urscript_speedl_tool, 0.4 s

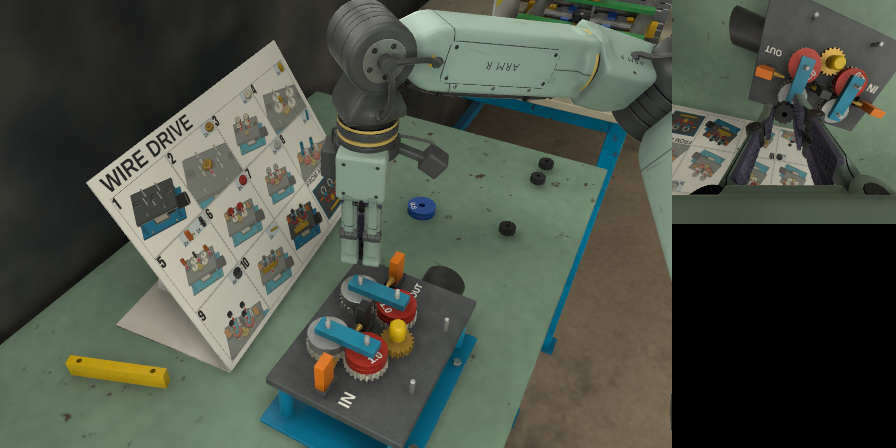R 30 471 523, 0 100 1, -19 1 -98, 23. Base. Camera 1467, 0 65 76, 100 0 0

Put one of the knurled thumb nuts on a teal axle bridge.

speedl(in_tool([0.000, 0.029, 0.024, 0.00, -0.01, -0.40]), a=5)
rq_move(254)
set_base([0.000, 0.000, 0.000])
